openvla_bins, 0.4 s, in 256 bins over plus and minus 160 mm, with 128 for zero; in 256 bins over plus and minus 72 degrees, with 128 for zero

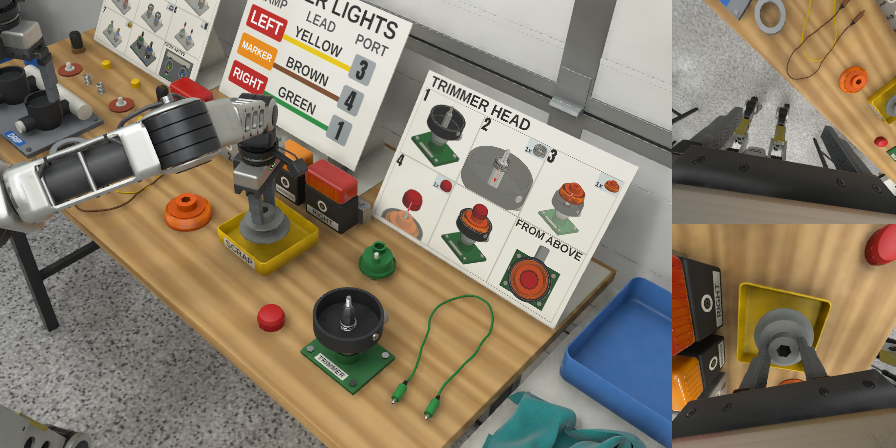R -132 -27 1370, 0 74 67, -37 62 -69, 38. L -537 -230 1283, 0 75 67, 97 17 -19, 110. Camera 981, 0 -75 -67

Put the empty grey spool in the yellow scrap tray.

128 147 145 128 128 128 0 128 128 128 128 128 128 255
